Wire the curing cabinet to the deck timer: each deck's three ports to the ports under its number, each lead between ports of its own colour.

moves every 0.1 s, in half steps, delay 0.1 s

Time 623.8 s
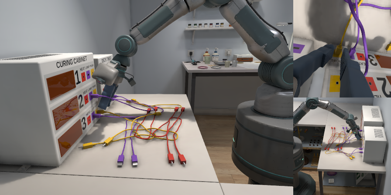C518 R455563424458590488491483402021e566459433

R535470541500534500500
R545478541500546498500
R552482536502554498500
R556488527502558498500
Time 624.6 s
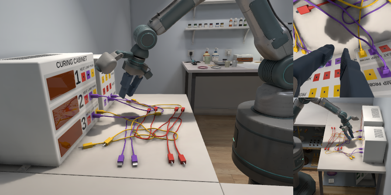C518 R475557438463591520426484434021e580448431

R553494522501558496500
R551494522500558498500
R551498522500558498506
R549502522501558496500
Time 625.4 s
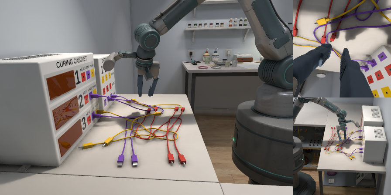C518 R494560446493592538401489509027e579449429

R523538506500528498500
R516548501500518498500
R509550498500510500500
R505540497
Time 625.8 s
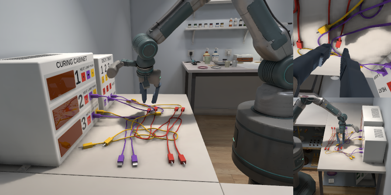C518 R497570446500592539404489524027e574453428

R503524496
R502510498498500500500
hold
hold
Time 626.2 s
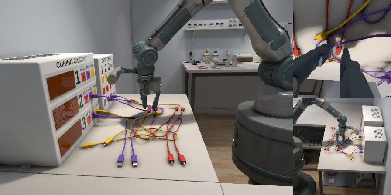C518 R498573446500592539404490525027e572455428

hold
R502498502500500500494
R502504502500498500500
R501508504500496500500
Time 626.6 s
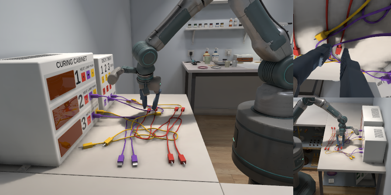C518 R497574446500592539404490524022e572455428

R501508504500496502500
R501508506
R505506507
R505508505
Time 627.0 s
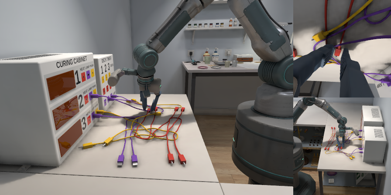C518 R497576447499592538403489523021e571455429

R505508505
R505508505
R505506507
R505502505
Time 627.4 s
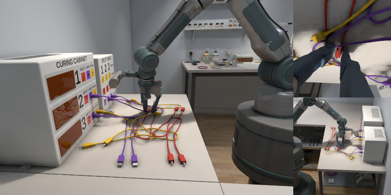C518 R498578448499592538403489523021e570456429

hold
hold
hold
R502498500500500500479
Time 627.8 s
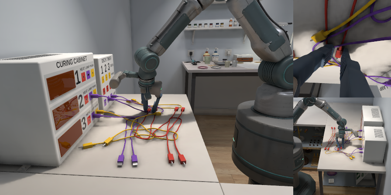C518 R498578448499592538403489523021e570456429

hold
hold
hold
hold
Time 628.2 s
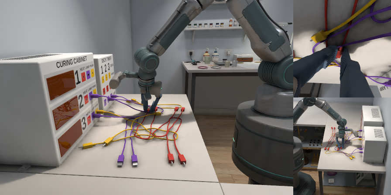C518 R498579448499592538403489523012e570456429

hold
R502494500
R502488500
R502478500
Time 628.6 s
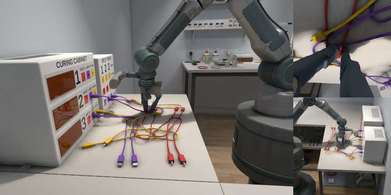C518 R498578448499592538403489523012e571455429

R502468500
R502468500
R502480500
hold
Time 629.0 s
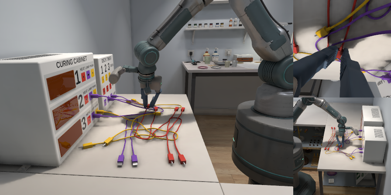C518 R498573448499592538403489523012e573453429

hold
hold
hold
R502478498500498500500
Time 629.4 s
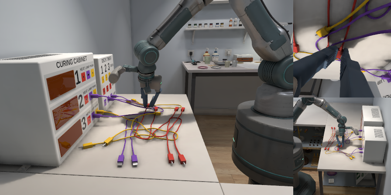C518 R498573448499592538403489523012e573453429

R499458494500494500500
R495450483500484500500
R490456469500472500500
R483464452500460500500
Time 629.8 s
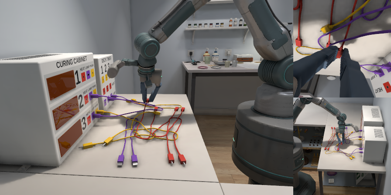C518 R497564445495592538401490511012e578450428

R479472441500450500500
R478478437500444500500
R476482434500442500500
R474484432500444500500
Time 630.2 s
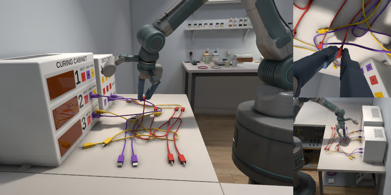C518 R491559431481592534405491471012e582448424

R474488432500444500500
R474490432498442500500
R474492434498442500500
R472492436498444500500
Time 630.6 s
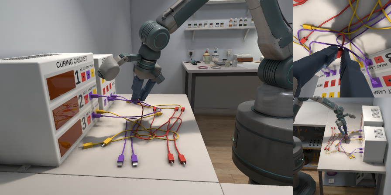C518 R485558416469592524425491434012e584447421

R470496435500444500500
R465498436500442500500
R461500440498442500500
R458498443498444502500
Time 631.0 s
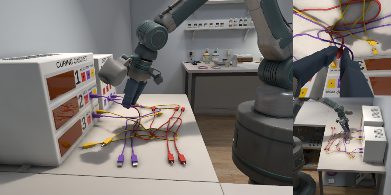C518 R477558403462592509459492409012e581450419

R457500447500448502500
R454502453500454500500
R448504464500462500500
R441508479498476500500
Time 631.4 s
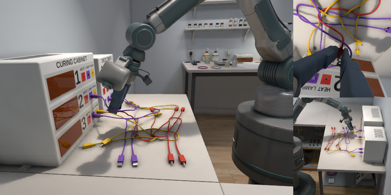C518 R466559394461592497491493401012e573455418

R438514492498488502500
R448526508500494502500
R463536521
R480540529
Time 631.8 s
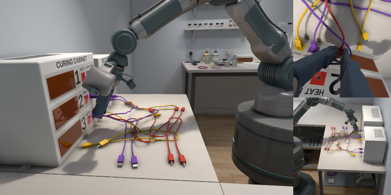C518 R455564395461592494497492400012e564463418

R494536533
R502524533
R503510527
R505500517
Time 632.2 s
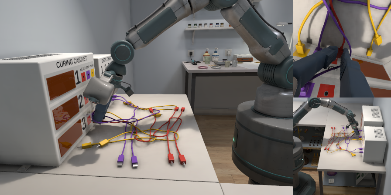C518 R454570401461592494497492400012e562465421

hold
hold
hold
R496498501
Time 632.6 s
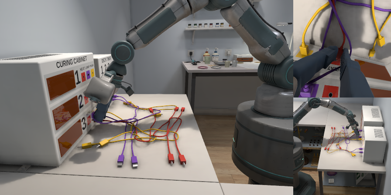C518 R454570402461592494497492400012e562465421

R490498500
R489498502
R491498502
R492496500
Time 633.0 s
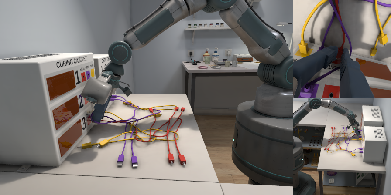C518 R452570402461592494497492400012e560466421

R492496500
R492496500
hold
hold
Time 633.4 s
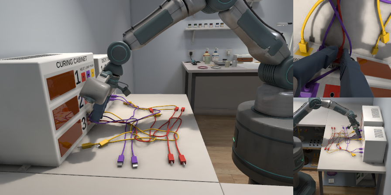C518 R451570402461592494497492400012e559467421

hold
R492496500
R488496500
R484496501
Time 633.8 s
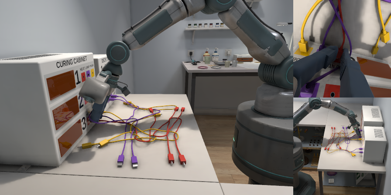C518 R450570402461592493497491400012e559468421

R482496501
R477498502
R480498500
R480498500
